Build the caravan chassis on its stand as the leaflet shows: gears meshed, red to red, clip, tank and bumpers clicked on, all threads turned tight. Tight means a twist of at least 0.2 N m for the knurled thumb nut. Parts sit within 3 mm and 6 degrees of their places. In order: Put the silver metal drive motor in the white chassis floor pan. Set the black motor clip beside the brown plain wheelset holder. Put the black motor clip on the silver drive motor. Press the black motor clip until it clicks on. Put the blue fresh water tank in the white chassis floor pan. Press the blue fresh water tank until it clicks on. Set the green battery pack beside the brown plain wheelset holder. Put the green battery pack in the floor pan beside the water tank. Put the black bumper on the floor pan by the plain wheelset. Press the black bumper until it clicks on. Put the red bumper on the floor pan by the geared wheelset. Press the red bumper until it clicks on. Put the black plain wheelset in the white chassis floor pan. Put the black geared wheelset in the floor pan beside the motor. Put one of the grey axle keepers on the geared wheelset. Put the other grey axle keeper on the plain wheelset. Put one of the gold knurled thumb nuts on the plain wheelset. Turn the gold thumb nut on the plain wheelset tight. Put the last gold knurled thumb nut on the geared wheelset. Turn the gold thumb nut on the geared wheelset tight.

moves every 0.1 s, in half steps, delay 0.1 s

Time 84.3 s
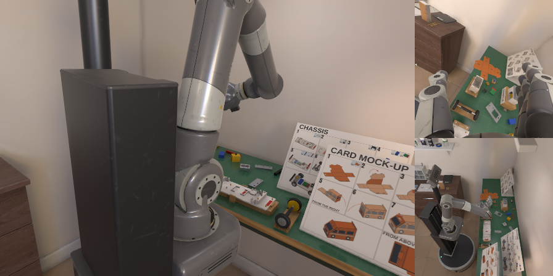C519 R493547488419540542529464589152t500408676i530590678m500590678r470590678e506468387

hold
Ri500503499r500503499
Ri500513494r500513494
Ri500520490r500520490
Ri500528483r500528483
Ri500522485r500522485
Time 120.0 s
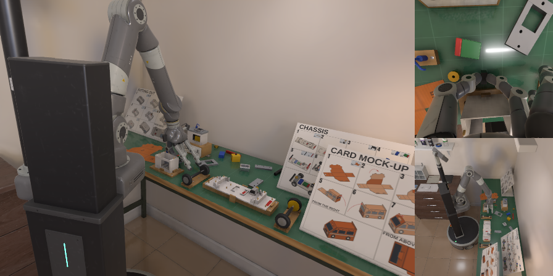C519 R472625534513599511574497433008t500483675i530614665m500514677r470613666e432475481

R500474500i500492505r500492505
R500466500i500492505m500476489r500492505
R500464500i500492505r500492505
R500466500i500492504r500491504
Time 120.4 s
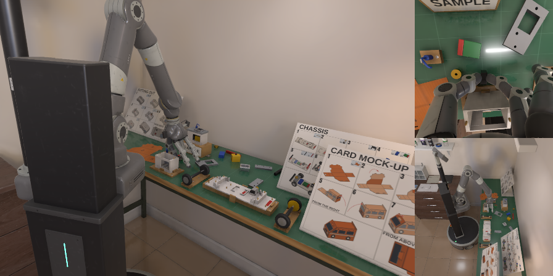C519 R472619534513598511574497433008t500483675i530604672m500514677r470603672e430472475

R500478500
Ri500495502r500496502
hold
hold
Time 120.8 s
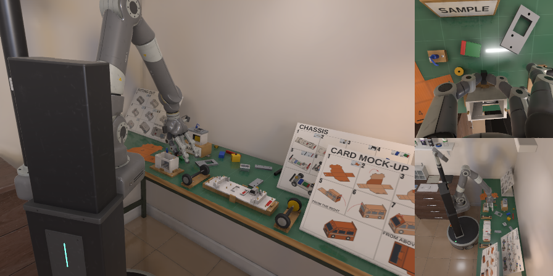C519 R472615534513599511574497433008t500483675i530597675m500514677r470595676e430471473

R509476496502498499500
R527452492506494498500
R563450475512488493500
R599462461515482490500
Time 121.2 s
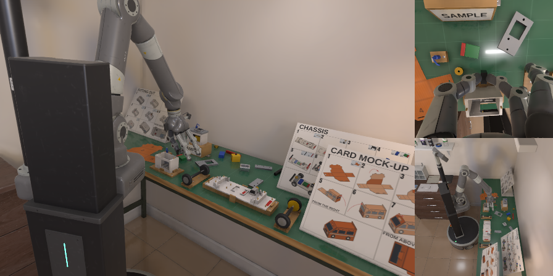C519 R476609533515598515577498436008t500483675i530596676m500514677r470595676e430469464

R616476457514480486500
R619490458509480484500
R611506461499480487500
R608520464492482497500
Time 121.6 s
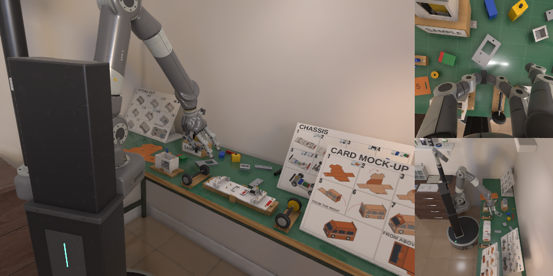C519 R502604523521594525585495448008t500483675i530596676m500514677r470595676e436469461

R605538467485482506500
R601554467478482515500
R574558475482486515500
R536554488492494507500
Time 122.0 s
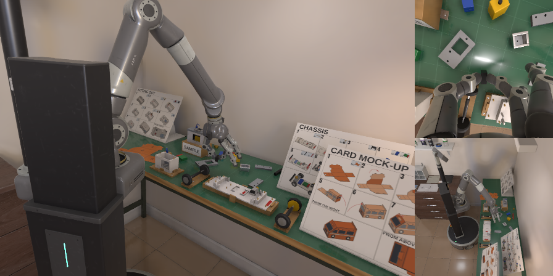C519 R524614516511598516592496461008t500483675i530596676m500514677r470595676e455478475

R509542496
R500530500499500498500
R500522500
R500516500
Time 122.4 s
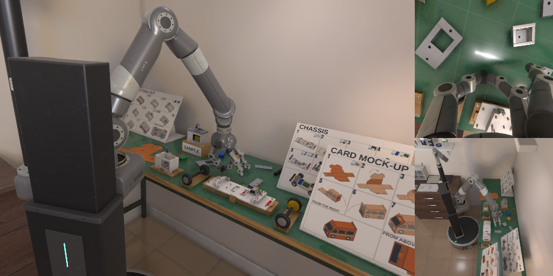C519 R527623515509599514593497463008t500483675i530596676m500514677r470595676e460481478

R498512501
R498510501
R500508500
hold
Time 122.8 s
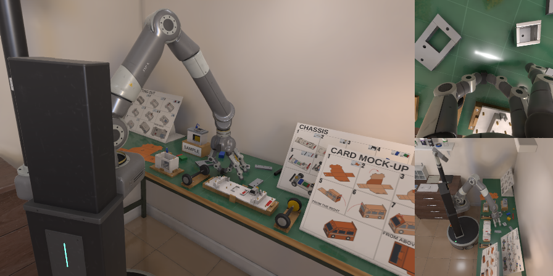C519 R527625515509599514593497463008t500483675i530596676m500514677r470595676e461482479

hold
Rt500514494i500499501m500479490
Rt500506498m500490496
Rt500499500i500500499m500500501
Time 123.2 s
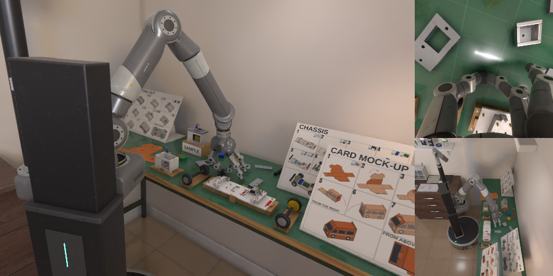C519 R527626515509599514593497463008t500483675i530595676m500514677r470595676e461482479

Rt500498500i500500499m500502500
Rt500497500m500503500
Ri500501500
Rt500498500
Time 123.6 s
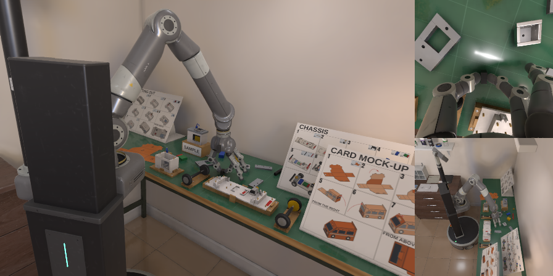C519 R527626515509599514593497463014t500480675i530595675m500517677r470595676e461482479

Rt500498500i500509496m500502500r500508496
Rt500498500i500518490m500503500r500517491
R500490500t500498501i500520488r500520488
R500480500t500498501i500518488m500502501r500519487
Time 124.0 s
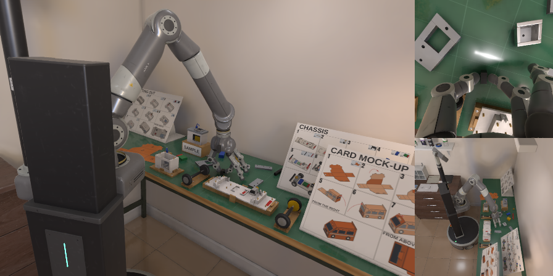C519 R527625515509599514593497463018t500478675i530608669m500520677r470607671e461482479

R500470500i500512491
R500464500i500507494r500509493
R500472500i500504497
Rr500503497
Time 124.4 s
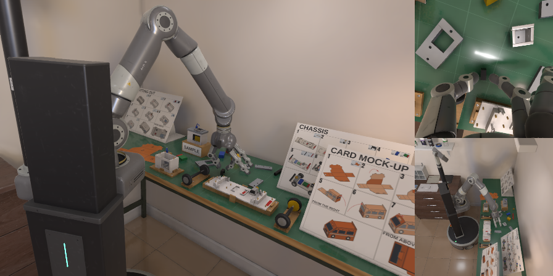C519 R526619515509599514593497463021t500477676i530623659m500521678r470622659e457479476

Ri500501499
Rr500503497
Rt500498500i500502498m500501500
R500496500497488499500t500491500m500509500r500504496
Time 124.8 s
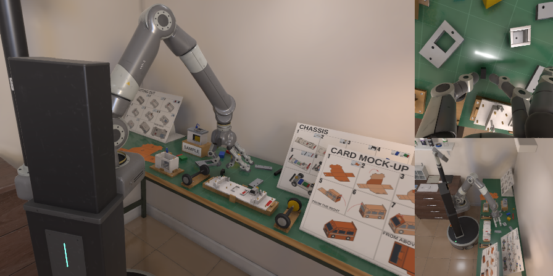C519 R527618515509599514593497463021t500477676i530622659m500521678r470622660e457479476

R500490500495474498500
R500490500492456497500
R500496500490438497500r500503497
R503498501490430497500e518504486
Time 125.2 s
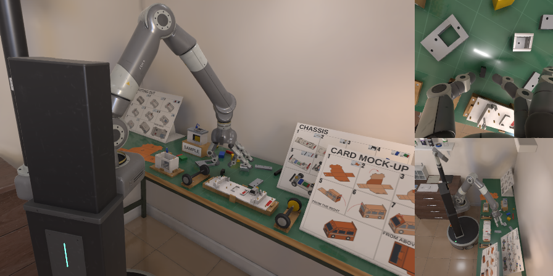C519 R526616515508599511599494489038t500469676i530622659m500530678r470622660e458479475

R503498501490428497500
R502494499490428497500
R500494500490426497500i500503497r500503497
R503494501491426499500
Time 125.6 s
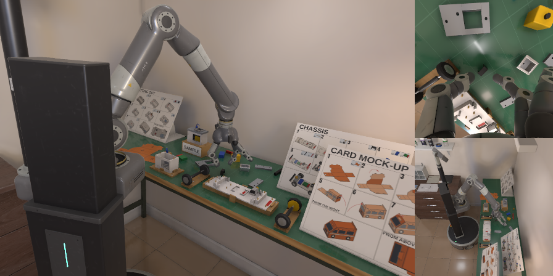C519 R527616515505600507589492544039t500468676i530622659m500530678r470621660e461480473

R503494501492428501500
R503492501494432500500r500503497
R500492500494436500500i500504496
R500494500494450502500
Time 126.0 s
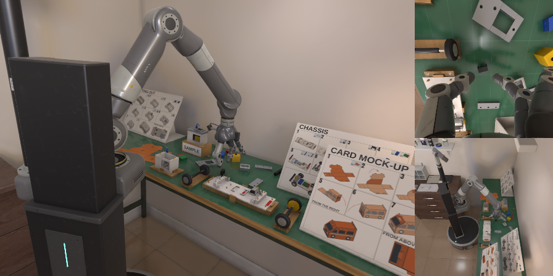C519 R527614515502600503553496585039t500468676i530622659m500530678r470619662e464481471

R501498502496470501500r500503497
R500500500498486501500
Rr500503497
R500500500r500503497
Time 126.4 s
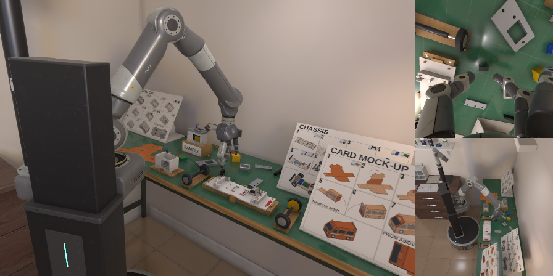C519 R527614515501600501534499594039t500468676i530622659m500530678r470618663e465481471

hold
hold
R498520501500502500500
R499542503500506500500r500506495
R501546502
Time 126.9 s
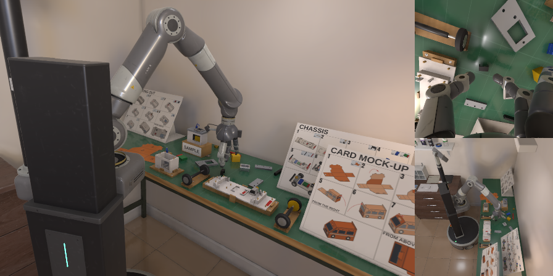C519 R527617515500600501535499594039t500468676i530622659m500530678r470615665e467483472

R500538500
R499526498r500505496
R500518500r500505496
R500508500r500505496
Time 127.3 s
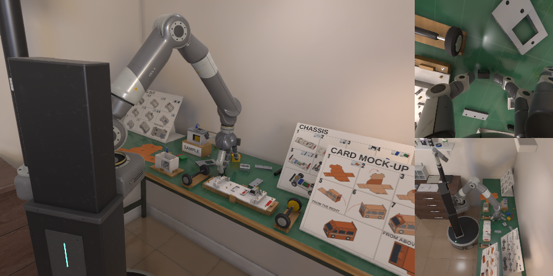C519 R527624515500600501537499593039t500468676i530622659m500530678r470620662e470485475

Rr500504496
hold
R500500500
Rt500505500i500503498m500495500
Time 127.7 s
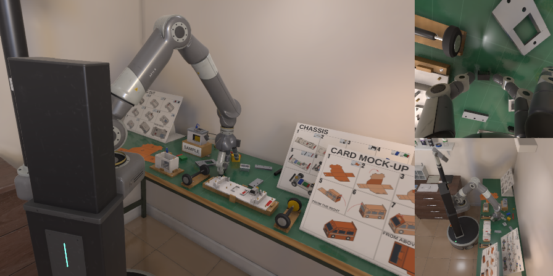C519 R527625515501600501537499593039t500468676i530622659m500530678r470624658e470485475

hold
Rt500505500m500495500
Rt500505500m500494500
Rt500506498i500499501m500491497r500498502
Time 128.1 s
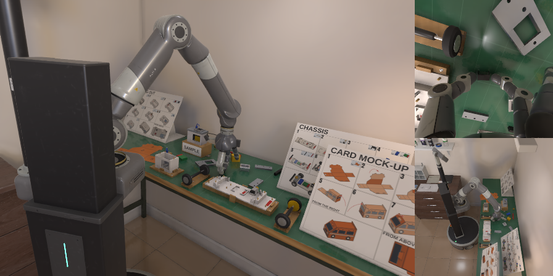C519 R527625515500600501537499593029t500473676i530624657m500525678r470624657e470485475

Rt500503500i500501500m500497500r500501500
Rt500506498i500498502m500492497r500498502
Rt500511496i500494505m500483494r500494505
Rt500514495i500491508m500477491r500491508
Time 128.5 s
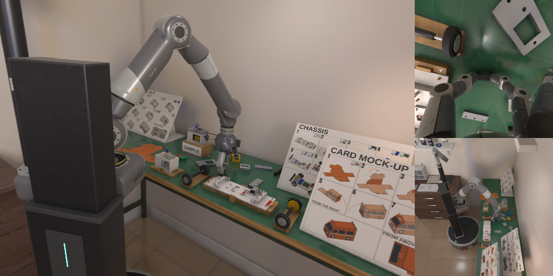C519 R527625515501600501537499593023t500476676i530623659m500522678r470623659e470485475

Ri500492507m500480492r500492506
R500498500t500512496i500494505m500481493r500494504
R500492500i500494504m500483493r500495504
R500486500t500511497i500496503m500483494r500492505
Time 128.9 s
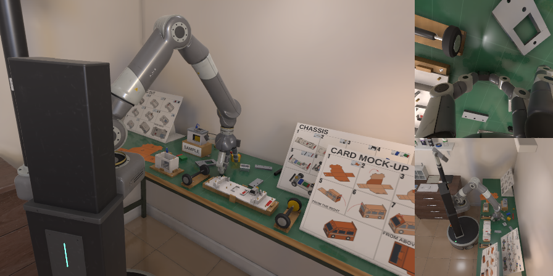C519 R527625515500600501537499593021t500476675i530612668m500521677r470612667e470485474

R500476500t500510497i500496502m500484495
R500468500i500496503
R500464500i500497502m500485495r500495503
R500464500t500509497i500497502m500487495r500495502
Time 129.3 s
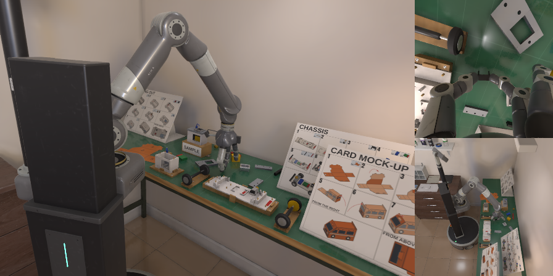C519 R527619515501600501537499593022t500476675i530607671m500521678r470605672e467482472

R500478500t500507498i500500499m500488496r500496502
Rm500489496r500497501
Rt500506498m500490496r500496502
Rm500490497
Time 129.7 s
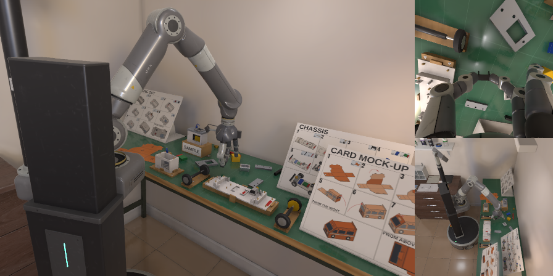C519 R527615515501600501537499593022t500476676i530602674m500521678r470599674e465482472

R499496498500502500500m500491497r500496502
R502480495503506497500m500490497
R506464487506514493500
R513464467512532487500
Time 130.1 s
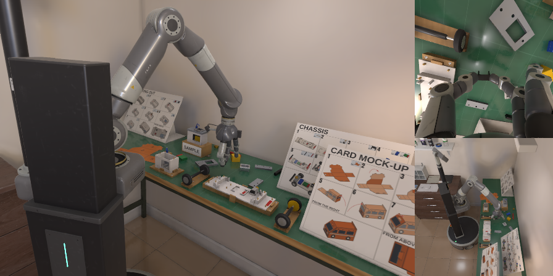C519 R528612514502600503540497592022t500476676i530602674m500522678r470595676e462479469

R523476450518550480500
R527486442522558479500
R529492442525562482500
R530494439523564487500
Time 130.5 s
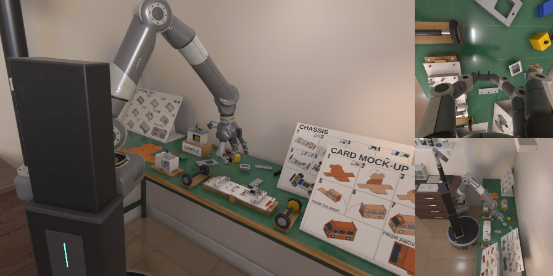C519 R533607504519597513569477568022t500476676i530602674m500522678r470595676e453474461

R532496434521564494500
R535498435519564499500
R535498437516566507500
R536498439512566515500
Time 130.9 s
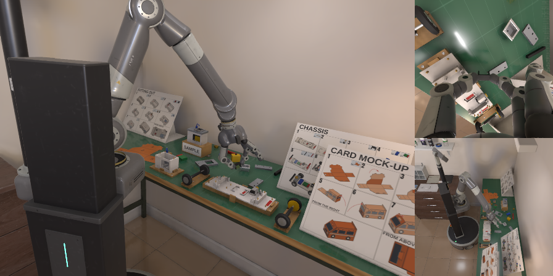C519 R541607489530594515592467522022t500476676i530602674m500522678r470595676e452473458

R536500439508564520500
R537500441502562527500
R536500443499560530500
R533504448495556530500e560532526
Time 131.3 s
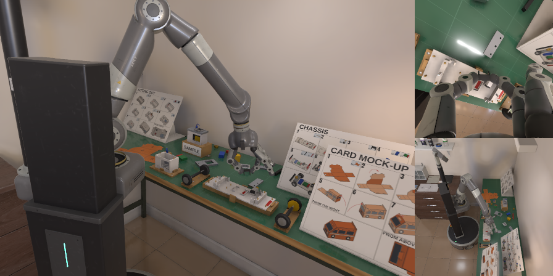C519 R548606476518598507595484472022t500476676i530602674m500522678r470595676e461477462

R530510452492552529500e564538527
R521522466493536520500e552536523
R511530485495516508500
R502520495496506501500
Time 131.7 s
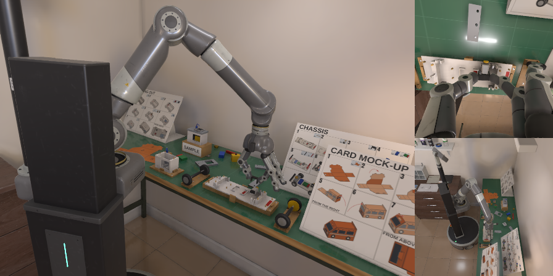C519 R554610467501600500582499443022t500476676i530602674m500522678r470595676e472484467

R499506498
hold
hold
hold
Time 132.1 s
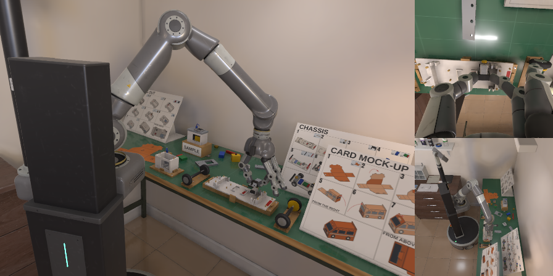C519 R554612466501600499581498442022t500476676i530602674m500522678r470595676e473484467

hold
hold
R500502500504500499500
R499506498509500495500
R496510495513500490500
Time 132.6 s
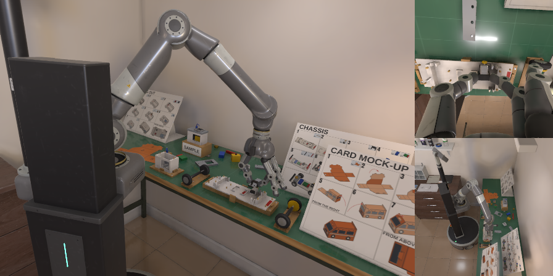C519 R554612466503600502581499442022t500476676i530602674m500522678r470595676e472484466

R496512495519500488500
R496512495519502488500
R498510494515502488500
R499506496510500492500
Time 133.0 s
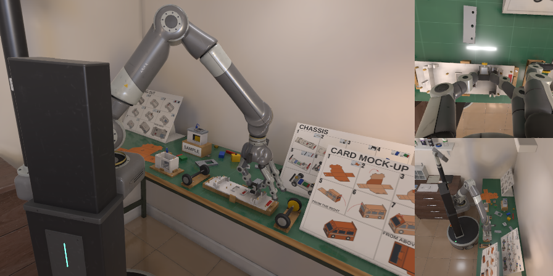C519 R553615465512598514581499441022t500476676i530602674m500522678r470595676e471481459

R499504496507500495500
R499506498
R498508501
R498508501
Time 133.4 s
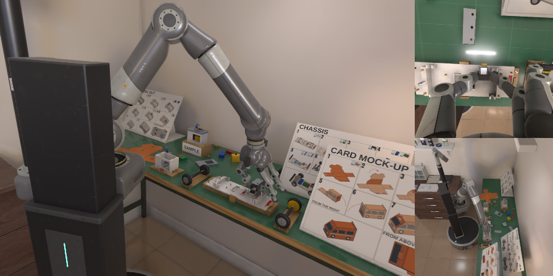C519 R553616465514598517581499441022t500476676i530602674m500522678r470595676e471481457

hold
R499502498
R497502497
R500502500491500505500
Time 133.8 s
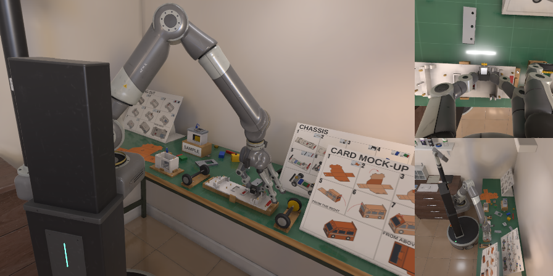C519 R553617465514598517581499441022t500476675i530602674m500522678r470595676e472481457

R504500505482500514500
R506502510479500517500
R505504509478500515500
R505504507485500510500
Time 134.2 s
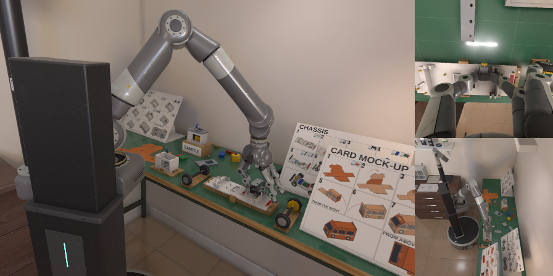C519 R553618466503600503581499441022t500476675i530602674m500522678r470595676e475486466

R504502505491500505500
hold
R500500500
hold
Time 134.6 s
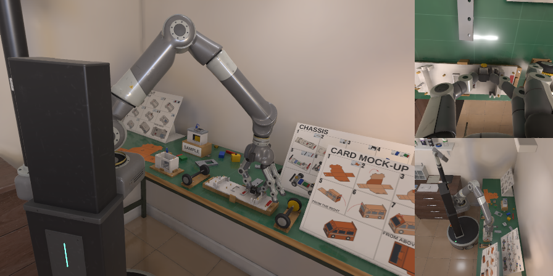C519 R554618466501600499581499441022t500476675i530602674m500522678r470595676e476487469

hold
Rt500505499i500505497m500492498
Rt500502499i500502499m500497499
Rt500499500i500501500m500501500
Rt500498500i500499500m500502500
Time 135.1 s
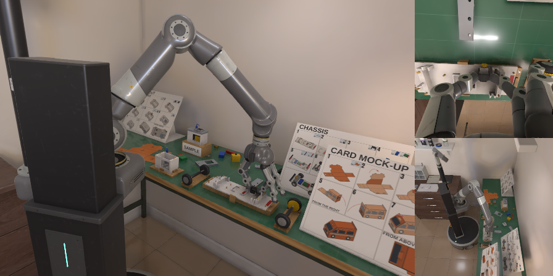C519 R554618466501600499581499441024t500475676i530603674m500523678r470595676e476487469

Rt500497500m500503500
Rt500497500
Ri500506497m500502500r500507497
Ri500514491r500517491
